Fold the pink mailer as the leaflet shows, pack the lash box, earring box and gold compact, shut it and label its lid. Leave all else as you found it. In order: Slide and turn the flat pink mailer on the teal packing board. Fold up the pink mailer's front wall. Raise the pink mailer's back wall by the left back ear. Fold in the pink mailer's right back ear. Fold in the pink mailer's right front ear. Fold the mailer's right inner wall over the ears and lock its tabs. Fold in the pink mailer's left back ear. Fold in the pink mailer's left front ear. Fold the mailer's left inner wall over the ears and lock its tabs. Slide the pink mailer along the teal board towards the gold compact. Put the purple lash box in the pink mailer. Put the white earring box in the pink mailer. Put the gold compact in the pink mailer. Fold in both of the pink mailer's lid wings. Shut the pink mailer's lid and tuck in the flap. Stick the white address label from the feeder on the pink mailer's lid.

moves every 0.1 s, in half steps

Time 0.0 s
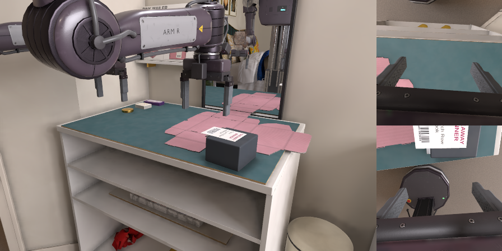C518 R509544409500600500583500445110e462499335 L434547459500600500417500555110e379500389

R498498499500500500468 L498498499500500500474
R504498514502486488500 L503496506512524502500
R512498538506464467460 L510494519528562506460
R515496553506450455460 L512492524537582511460
R513496557504446454460 L517490527540588514460
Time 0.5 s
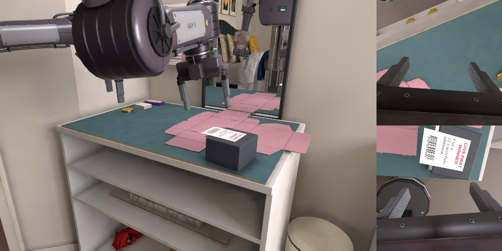C518 R511543418525597506593478470095e479499329 L436545464499597523452480585094e367499398

R512496558501446455462 L517490527538588518463
R513498557497448455500 L515490526535584523500
R513496557492448455500 L515490526534582529500
R515494558489448456500 L515490528532582533500
R517492559486448459500 L513490527530582537500
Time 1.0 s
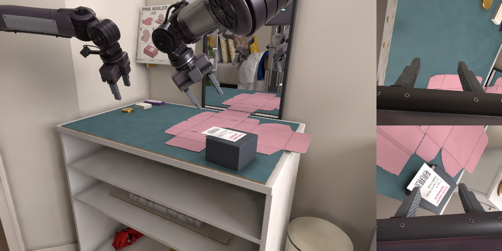C518 R516542435557579521578440518064e517484341 L441543472506585553535449579064e352483435

R515492558481446463500 L512488524529582540500
R511488560478444465500 L510488524525582543500e517420584
R509484564475442471500 L511488522522582543500e517426566
R509482564474440477500 L511486522519584542500
R507478560474438481500 L511482522512588541500
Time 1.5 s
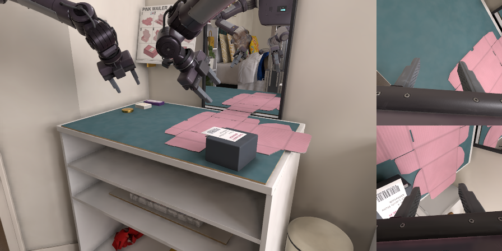C518 R519539453561569539533433566064e527467362 L444540479520577561593466512064e355460458

R506474557473436486500 L509482521510590537500
R501472553474436489500 L504482518505592530500
R499466549475436487500e519422533 L501478514501596523500
R494462545476434485500 L499474511498598512500
R491460543475436482500 L494472508496598503500
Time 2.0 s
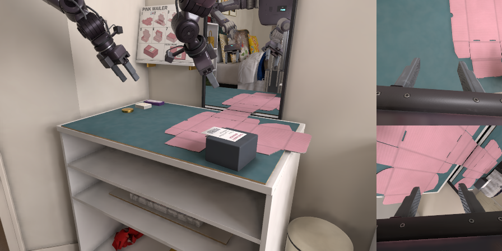C518 R519530468542573554476452584064e533446372 L445534485548582531570486430064e346440462

R489460537475438478500 L489470503495598493500
R488456535476440473500 L482462495497598485500
R488454532476442469500 L470452484502596479500
R485452528475444466500 L453442468512592481500
R484450526475446462500 L437430453530582491500
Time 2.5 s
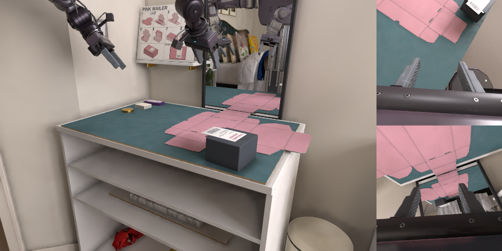C518 R516518478532576556423487562064e531431379 L436521481564575483487488402064e336432458

R488458519479458466500e473456538 L444438452533560497500
R493478505491480484500e483476523 L470468471518530500500
hold
hold
R505500498500502500500 L505500498
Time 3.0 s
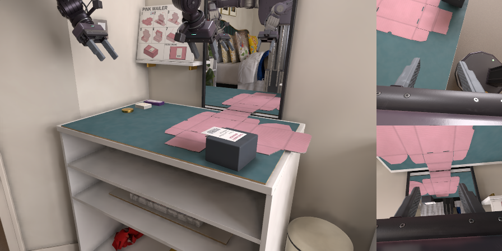C518 R515514480533577555414500551064e528425383 L430515477561577479467500405064e330428453

hold
hold
hold
hold
R500496496 L498496495
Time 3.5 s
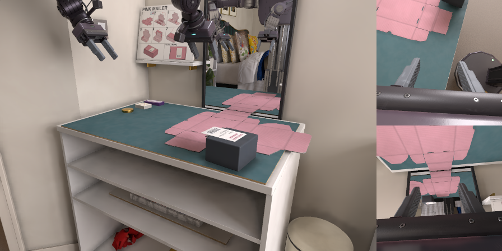C518 R514514480534576555414500552064e528425384 L430515476561577479468500405064e330428453

R501496494 L499496493
hold
hold
hold
R499500497 L501500498
R499508497e496512503 L501508498e506508506
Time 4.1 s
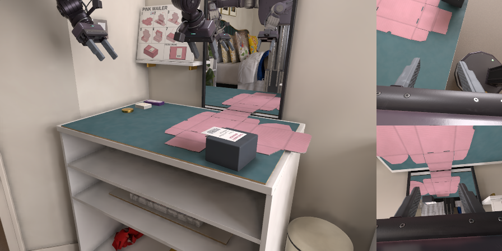C518 R514514479533576555414500552064e528425383 L430515476561577479468500405064e329428453

R500520496e498524504 L500518496e506520506
R500530496e498532504 L500528496e504528505
R502536496e498540504 L500536496e506536506
R501544498e495544504 L501544498e508542506
R502538496e495540504 L501538498e508538506
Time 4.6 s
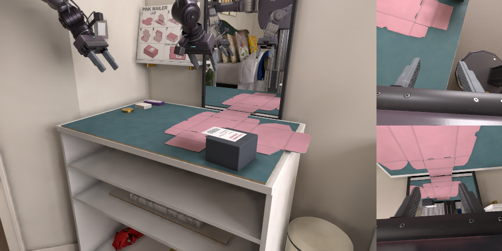C518 R514523479533576555414500552064e528434384 L430525476561577479467500405064e330436453

R500538496e498540504 L500536496e504538505
R500538496e498542504 L500536496e504540505
R500538496e498542504 L499538497e506542506
R499534497e498540504 L501534498e506536506
R499532497e498538504 L502534496e506536506
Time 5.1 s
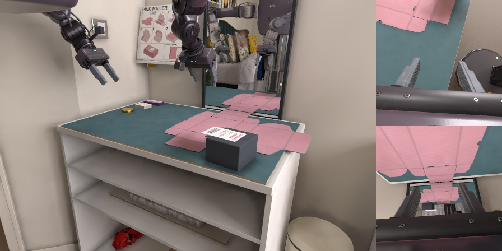C518 R514535479533576555414500552064e528445384 L430536476561577479468500405064e330447454

R500534496e498536504 L502532496e504538505
R502534496e498536504 L500534496e504538505
R501536498e498540504 L499536497e504538505
R499534497e498540504 L499536497e506538506
R500530496e498534504 L501530498e506532506
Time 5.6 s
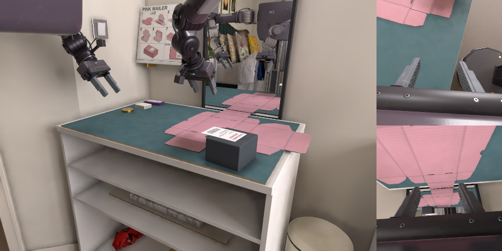C518 R514545479533576555414500552064e528455384 L430547476561577479468500405064e330457454

R502532496e499536502 L501532498e504536505
R499536497e498540504 L502534496e504540505
R501534498e498538504 L500534496e504536505
R499532497e498536504 L499530497e504534505
R500528496e499532502 L499528497e503532504
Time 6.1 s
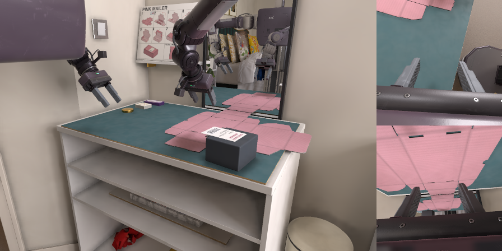C518 R514555479533576555414500552064e528465384 L430556476561577479468500405064e330467453

R500530496e499536502 L499532497e504534505
R502534496e498540504 L502534496e504538505
R501534498e498540504 L501534498e503540504
R501526498e499536502 L501526498e502540501
R499514497e499524502 L499516497e502526501
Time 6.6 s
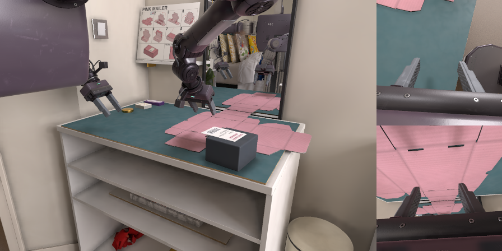C518 R514563479533577555414500552064e528474383 L430565476561577479468500405064e329477453

R499504497
hold
hold
hold
hold
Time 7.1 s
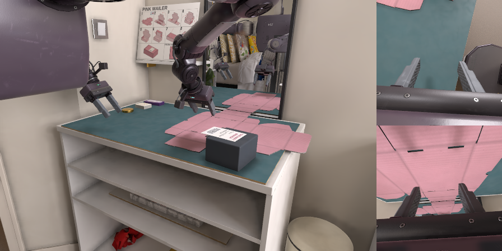C518 R514564479533576555414500552064e528475383 L430565476561577479468500405064e329478453

R502528496
R502558496
R502568496
R503564499
R502552496
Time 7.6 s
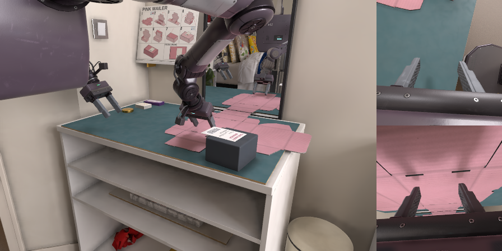C518 R515579479534577555414500552064e525483385 L430565476561577479468500405064e329478453

R500538496
R499518497
R500506496
R494506486
R487508473
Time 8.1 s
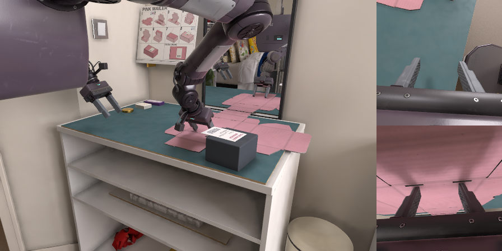C518 R514582478534576556415500552064e525486385 L430565476561577479468500405064e329478453

R487510473
R492510480497498501477
hold
R497510489
R496510491496500503500
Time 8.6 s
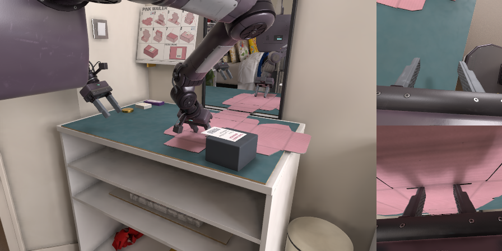C518 R513583476534576556414500551047e526486384 L430565476561577479468500405064e329478453

hold
hold
R498508492497500501494
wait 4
L503500499
hold
L503498499
hold
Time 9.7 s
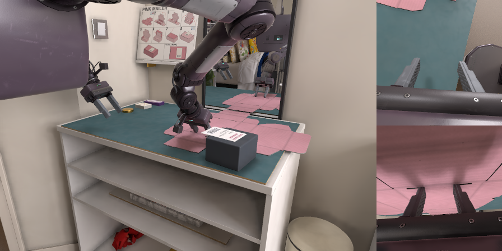C518 R513583476534576556414500551046e526486384 L430565476561577479468500405064e330478454

hold
R467506514496498503500
R436504532496492503500e456510540
R418504518497478501500
R422504488500464500500
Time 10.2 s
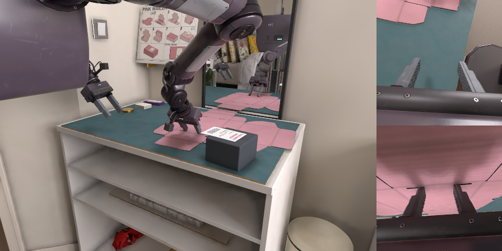C518 R501583480528576558409500542047e521486389 L430566476561577479468500405064e330478454

R435504461500458500500
R441504444499456502500
R443504436496456503500e530492469
R438504438495456502500e531500467
R428504439497456501500e525508470
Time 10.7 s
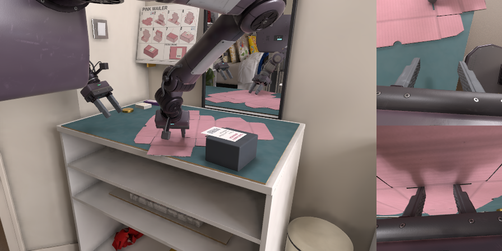C518 R485582467503576565400501504047e529482382 L430565476561577479468500405064e330478453

R424504442497456501500e518512475
R426504447499456502500e515518476
R434504454499456502500e513514480
R450504462497456501500e513512480
R466506471497454501500e512506481
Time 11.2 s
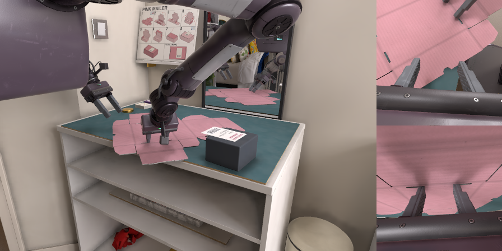C518 R469582456478576561406501465047e534485375 L430565476561577479468500405064e330478454

R481506481497454501500e507496490
R494506486497456501500e504500493
R504506493497454501500e505504491
R514508499497456501500 L501500498
R519508503498466499500 L501502498
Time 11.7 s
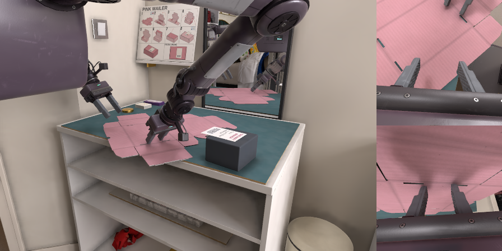C518 R469582454455576547428499431039e535484372 L430565476561577479468500405064e330478454

R498500499500514500500 L503498499
R494500499500526500500
hold
L497498496
hold
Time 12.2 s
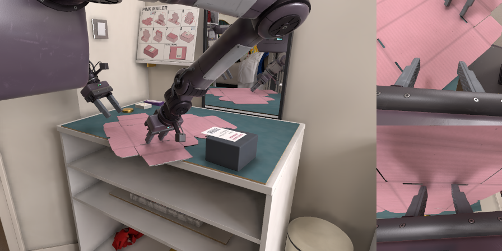C518 R468582455459576551422500438041e536485371 L430565476561577479468500405064e330478454

R500496500500506500523
R501488503498518499500
R502484505498528499500
R501488507499530497500
R500500504499526497500
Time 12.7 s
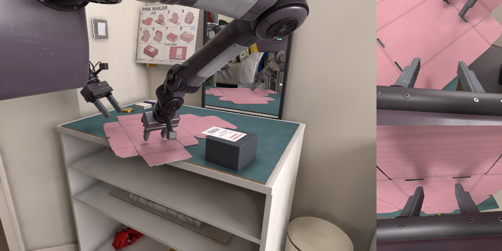C518 R468580456471577557411500455060e535485372 L430565476561577479468500405064e330478453

R499514502500514500500
R501520498
hold
R504506493
R510506481e506494492
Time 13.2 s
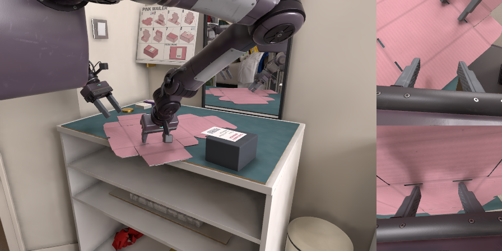C518 R468582456473576559409500458064e535488372 L430565476561577479468500405064e330478454

R513506471
R511508474
hold
R505506491
R504506493498500499477
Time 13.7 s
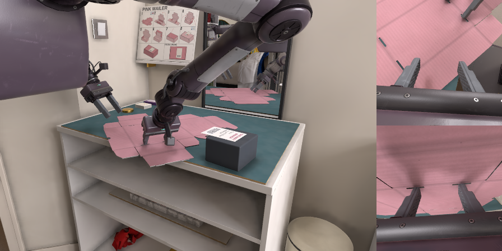C518 R470582453473576559409500458064e536487370 L430565476561577479468500405064e330478454

hold
hold
hold
hold
hold
hold
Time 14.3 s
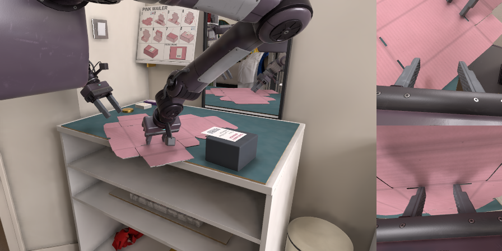C518 R470583453473576559409500458046e536487370 L430566476561577479468500405064e330478454

hold
R499504502498488499500
R498504508498474499500
R501504507498468499500
R506504506498468499500
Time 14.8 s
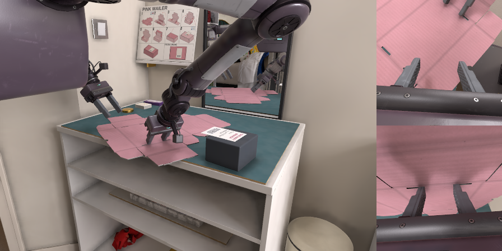C518 R470583455463577553418500443047e536485371 L430565476561577479468500405064e330478454

R507504504500468500500
R510504503500468500500
R512504504501470498500
R512504507501468498500 L501500498
R516506508498468499500 L501506498
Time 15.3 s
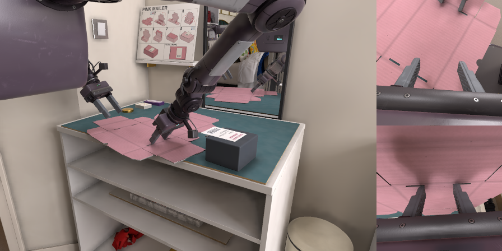C518 R472582456450576541437500422041e534482374 L430566476561577479468500405064e330478454

R517508511498470499500e485506519 L501512498
R515510510499470497500e482512525 L500514500
R501500498500500500500e499502502 L501500498
hold
hold
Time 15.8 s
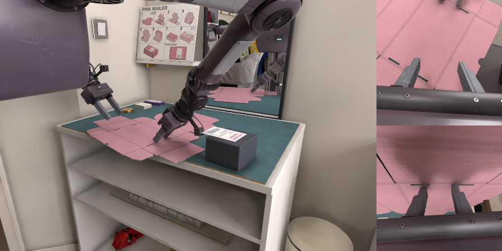C518 R473582457446576535445500417040e534482376 L430567476561577479468500405064e330479454

L500496496
hold
R499500497500500500513
R497478494494512506500 L507508508500510500500
R491448486488532514514 L515522526500528500500
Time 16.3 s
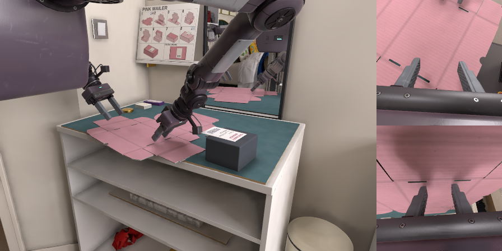C518 R472579456446576537439495421041e534481374 L431569478559577475462500408064e332479455

R493442483483552518500 L522532536500538500500
R491460479479566523500 L524534540500540500500
R486476475474574527500 L521534541500538500500
R487480473476576528500e512522465 L520532540502538501500
R487482473476574528500e510514473 L515532528502528501500
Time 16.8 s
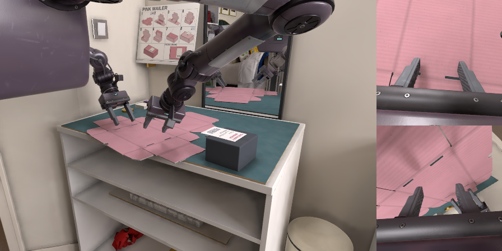C518 R469569450459574553409465478055e541484361 L437578490546576455431500428064e359481468

R487482473476574528500 L507530513502512501500
R486484470474574527500 L498524499
R486482470474574527500 L496508498
R488484471474576527500 L491504504
R488486471476576528500 L484504514
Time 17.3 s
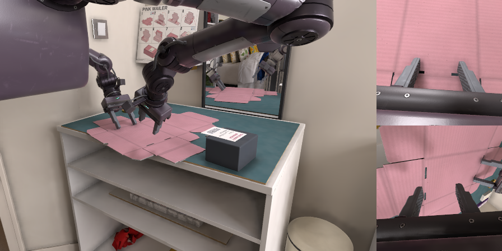C518 R466565442479579557433446550055e541488359 L437582491545576454429500430064e366483469

R486490470477574531500e487516525 L480504517
R486496470480574533500e488518523 L485506512
R485506472491572538500e492532498 L493504505
R485520472502570544500
R485526476510560541500
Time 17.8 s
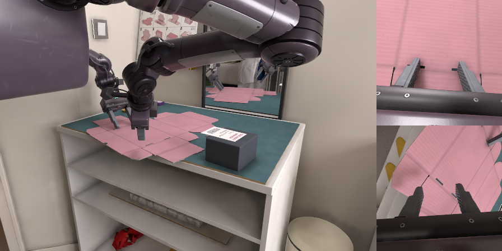C518 R462567435489579561502439579055e539497359 L435582493545576454429500430064e367483470

R489528483514544533500e501556435
R493526487517534527500
R497524489517532523500 L495504502502498501477
R499514493511520513500
R499504497504506505500
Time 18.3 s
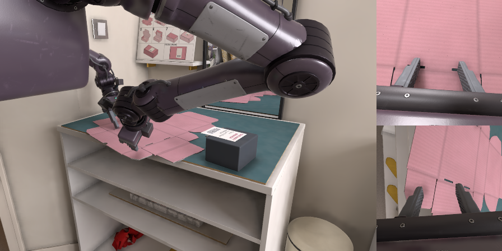C518 R461573432492569572535434567055e538507348 L435582493546576454429500430061e366484469

hold
hold
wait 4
R498500499
R500502500
R500502500
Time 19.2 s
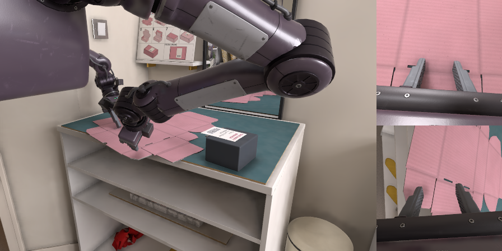C518 R461573432492569572535434567055e538507348 L435583493546576454429501430047e366484469

hold
hold
L494504481501490503500
L491504466501480503500
L486502459499476502500
L482504461497474501500
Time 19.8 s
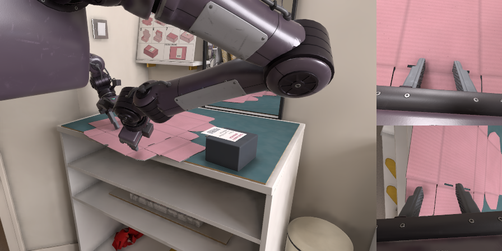C518 R461573433492569572535434567055e538507348 L433582489550577460437500422047e356484467

L485504465500474500500
R501500498 L485504465500476500500
L483504464497476501500
L483504464499474502500
L486504463499474502500
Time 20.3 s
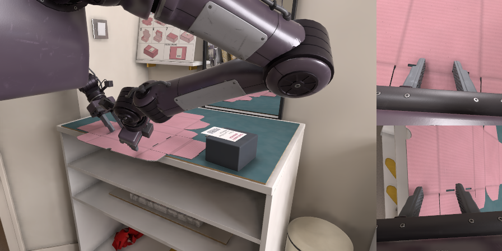C518 R461573433492569572535434567055e538507348 L430582482558577473457501410047e340484460

L486506463499476502500
L492506473497486501500
hold
hold
hold
L501498498500500500500
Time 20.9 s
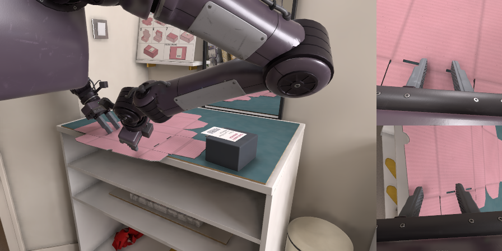C518 R461573433492569572535434567055e538507348 L428582478561576479467501406040e334484456

hold
hold
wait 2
R492504489 L505490498500506500523
R483508482502498501500 L511484501500512500500
R480508478 L514486503499518502500
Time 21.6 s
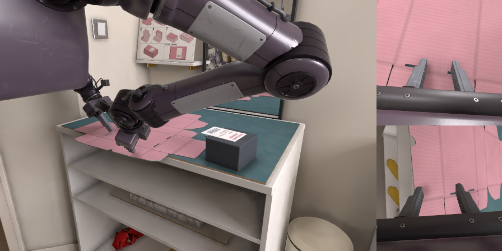C518 R458574430491568572535434567055e538507349 L430580479560576475461501408041e335484457

R482508479503498499500 L517496502499520502500
R480512483504498500500 L511510501501514503500
R481516485 L503516499
R484520492502498501500 L499512497500500500500
R488522498504498502500 L496504498
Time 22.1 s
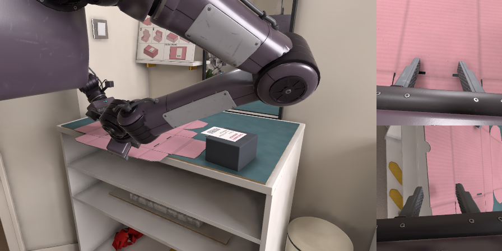C518 R453579428490567574534433565055e535511352 L432582479557577470453500412064e341485461

R492524502 L486504504
R494526506502498501500 L475504509
R494526508503498499500e491508513 L477506508
R494522508e492506516 L486506504
R497512505
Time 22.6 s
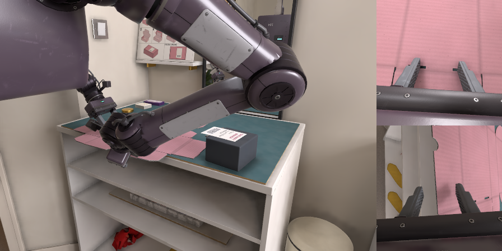C518 R452585430489565575533431564055e532514356 L429582481557576470453500412064e340485460

L493506501
hold
L493506501501498503477
hold
hold
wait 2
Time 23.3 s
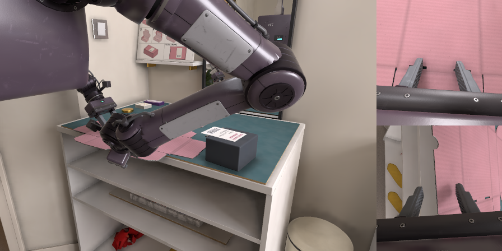C518 R452586430489565575533431564055e532514356 L429583481557576470453500412049e340485460

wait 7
R501500498
hold
hold
hold
R509496518
R513490539
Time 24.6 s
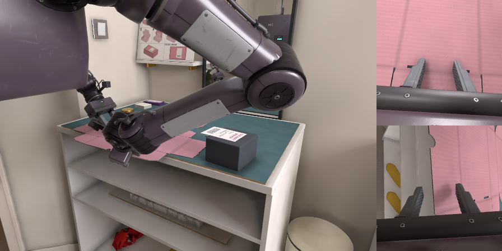C518 R453585433489565575533431564055e532514356 L428583481557576470453500412046e340485460

R510476532493502501500
R502464513485502499500
R502460508481504497500
R505464512480508496489
R507472513481514490500
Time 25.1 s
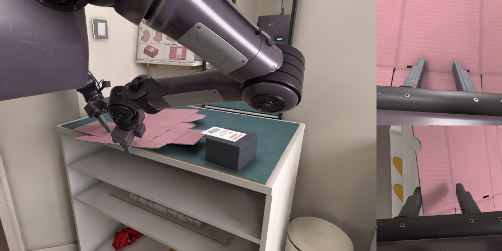C518 R454577437493575566534440572055e532515354 L428582482557576471455500411047e340485460

R506480514483522480465e424588512
R501490512486530470500
R495496504486536466460
R495498502491526475460
R498498499497512489490
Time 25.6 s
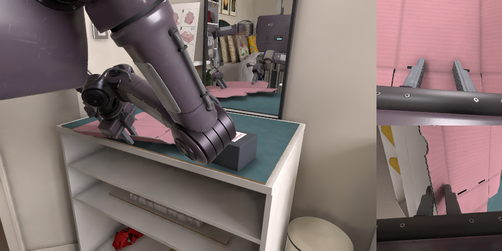C518 R454575439527581552537441572011e505538356 L428583482557577471454501411047e340484460

R503498499501504498483
R502500496
hold
hold
hold
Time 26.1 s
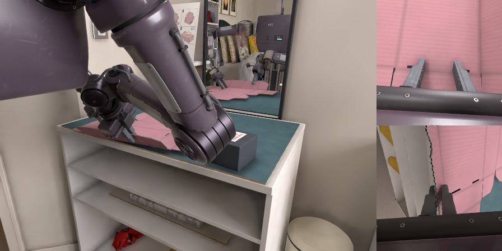C518 R454575439527580553538441571004e505538357 L428583481557577470454500411047e340485460

hold
hold
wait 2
R523500521500492500500 L513504514500492500500
R545502544503484499500 L525504529500484500500
R556502552505482498500 L534504534502480501500
